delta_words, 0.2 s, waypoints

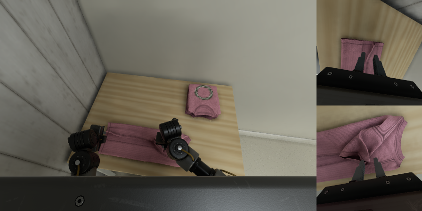R 46 762 230, 0 100 0, 99 0 -15, 27. L -282 725 270, -3 91 42, 18 -41 90, 24. Base. Head 0 58. Camera 827, 0 85 53, 100 0 0

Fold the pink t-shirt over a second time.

R right 2 down 26 away 4 tipaway 0 L left 1 down 1 tipaway 0 B500500500 E502500
